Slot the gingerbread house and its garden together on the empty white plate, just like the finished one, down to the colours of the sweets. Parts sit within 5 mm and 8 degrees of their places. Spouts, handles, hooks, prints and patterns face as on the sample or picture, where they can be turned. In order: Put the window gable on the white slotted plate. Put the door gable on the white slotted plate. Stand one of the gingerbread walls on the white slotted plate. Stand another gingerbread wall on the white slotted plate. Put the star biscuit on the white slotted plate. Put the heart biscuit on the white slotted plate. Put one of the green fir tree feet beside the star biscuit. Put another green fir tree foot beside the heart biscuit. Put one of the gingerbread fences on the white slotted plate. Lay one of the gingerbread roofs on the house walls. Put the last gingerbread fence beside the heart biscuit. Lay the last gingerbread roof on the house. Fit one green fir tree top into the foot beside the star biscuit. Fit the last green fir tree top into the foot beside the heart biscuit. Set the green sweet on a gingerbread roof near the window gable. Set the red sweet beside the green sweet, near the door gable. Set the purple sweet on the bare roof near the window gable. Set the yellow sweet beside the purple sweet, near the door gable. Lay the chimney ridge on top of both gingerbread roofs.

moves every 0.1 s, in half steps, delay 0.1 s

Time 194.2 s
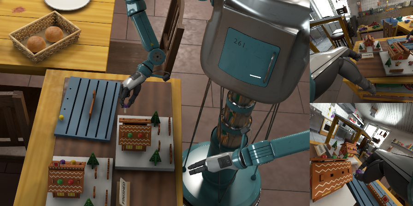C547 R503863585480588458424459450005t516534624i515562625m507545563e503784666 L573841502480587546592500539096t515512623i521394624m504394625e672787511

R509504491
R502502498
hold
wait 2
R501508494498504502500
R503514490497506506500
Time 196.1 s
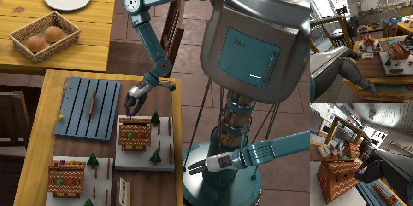C547 R507868579477587456424456452005t515533624i515562625m507545563e507793662 L573841502480587546592500539096t515512623i521394624m504394625e672787511

R499514488
hold
R502504498
Rt503509498
hold
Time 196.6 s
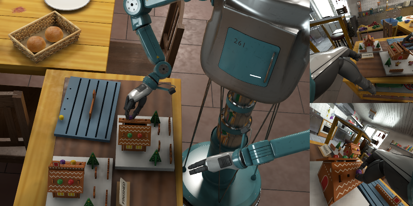C547 R507870577477587456424456452005t514534624i515562625m507545563e508795660 L573841502480587546592500539096t515512623i521394624m504394625e672787511

hold
Rt502504499i501495499
Rt500499500i500499500
Ri500501500
Rt500498500i500501500
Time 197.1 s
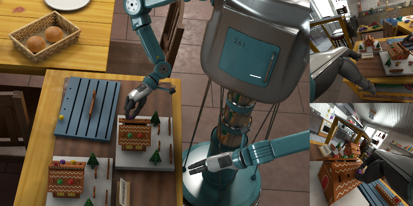C547 R507870577477587456424456452006t514534624i515564625m507545563e508795660 L573841502480587546592500539096t515512623i521394624m504394625e672787511

Rt500497500i500501499
Rt500496500i500502499
Rt501490501i500505500m500498503
Rt502489501m500500506
Rt503489501i500502501m500500506
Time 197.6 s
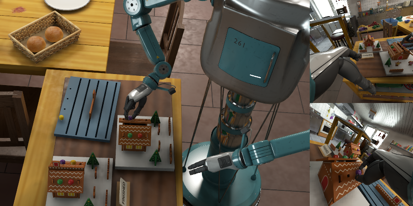C547 R507870577477587456424456452011t513530624i515568625m507544565e508796660 L573841502480587546592500539096t515512623i521394624m504394625e672787511

Rt503490501i500499500m499500506
R500498504m499500502
R501488514i500499500m500500502
R492480523m500500502
R478482526t500503500
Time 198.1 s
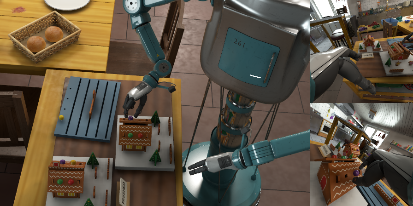C547 R507868579477587457424456452021t516520625i515569625m506544571e507794661 L573841502480587546592500539096t515512623i521394624m504394625e672787511

R456494522504500500500t499505500m500500502
R429508516512500499500e480464500
R409518512522502498500m500500502e479466492
R400520508530504497500e481472488
R400520505536504497500e484480481
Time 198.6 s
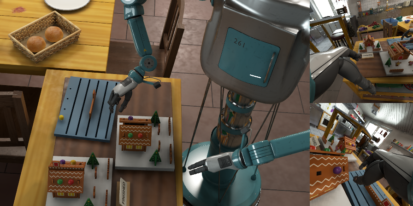C547 R489869584477592467423462448017t515525625i515569625m506544574e503785663 L573841502480587546592500539096t515512623i521394624m504394625e672787511

R398522503538506497500e486488473
R398522501538506497500
R400522501538504497500
R400520501538504497500
R400522501538504497500
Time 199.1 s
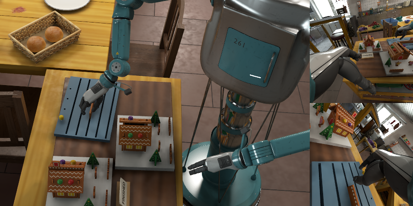C547 R462876586480598501420484442017t515525625i515569625m506544575e499783655 L573841502480587546592500539096t515512623i521394624m504394625e672787511

R404524502534504497500
R408524504526504498500
R424524504516502499500
R448522504508500501500
R472518504504500502500
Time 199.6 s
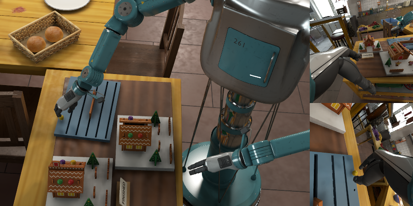C547 R439882587483596524418500443017t515525625i515569625m506544575e500789637 L573841502480587546592500539096t515512623i521394624m504394625e672787511

hold
R498502502
hold
hold
hold
R498512502500500498500
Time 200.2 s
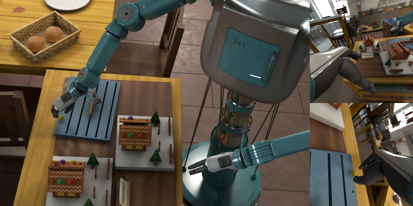C547 R436883588482595525418500443017t515525625i515569625m506544575e501791632 L573841502480587546592500539096t515512623i521394624m504394625e672787511

R496522502
R498524500
R500520500
hold
R500504500
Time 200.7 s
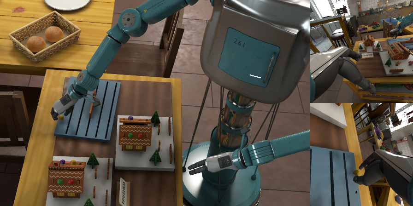C547 R436888588483595525418501443017t515525625i515569625m506544575e504795628 L573841502480587546592500539096t515512623i521394624m504394625e672787511

hold
hold
Rt500503500i500497500
Rt500505500i500495500
Rt500505500i500495500
Rt500505500i500494500
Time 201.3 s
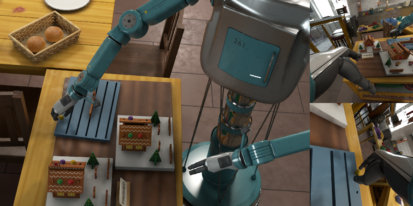C547 R436888588483595525418501443013t515527625i515566626m506544575e505795627 L573841502480587546592500539096t515512623i521394624m504394625e672787511

Rt500505500i501494500
Rt500505500i501494500
Rt500503499i500496499m500500499
Rt501507497i501493497m500500497
Rt500510496i501491496
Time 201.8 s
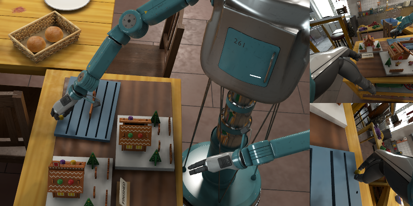C547 R436888588483595525418501443007t515531625i516561626m506544574e505795627 L573841502480587546592500539096t515512623i521394624m504394625e672787511

Rm500500497
R500498500t501510498i502491498m500500497
R500484500m500500497
R502468500i501490497m500500497
R518460500e472460545
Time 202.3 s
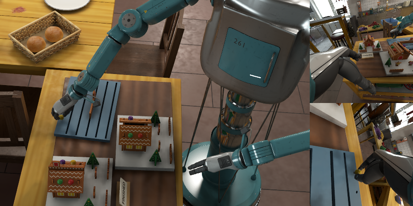C547 R436887588483595525418501443005t515532624i516561626m506544570e504794629 L573841502480587546592500539096t515512623i521394624m504394625e672787511

R538458501m500500497
R564460503494500501500
R587466505488500499500m500500497
R599468508478498500500
R601470511470496501500m500500497
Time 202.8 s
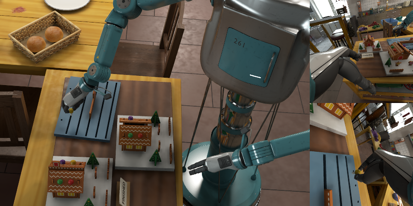C547 R449877588483596521418498443006t515532625i516560625m507544566e498784645 L573841502480587546592500539096t515512623i521394624m504394625e672787511

R601470511466494501500
R601470509466494501500
R601470507464494501500
R601470505464494499500
R600472501464494499500
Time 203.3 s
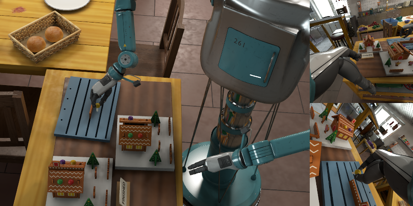C547 R476868590480598491421478443006t515532625i516560625m507544563e499777662 L573841502480587546592500539096t515512623i521394624m504394625e672787511

R602476499464496501500
R602482495468496501500e510524503
R601488489472496500500
R595494482480496500500
R583504479490498499500
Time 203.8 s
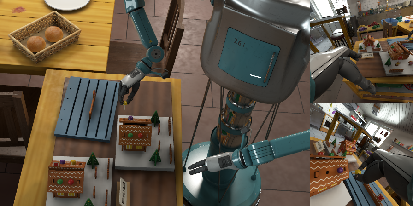C547 R503861588480590461424461449006t515532625i516560625m507544563e502780666 L573841502480587546592500539096t515512623i521394624m504394625e672787511

R556512475
R530518477
R511514485
hold
hold
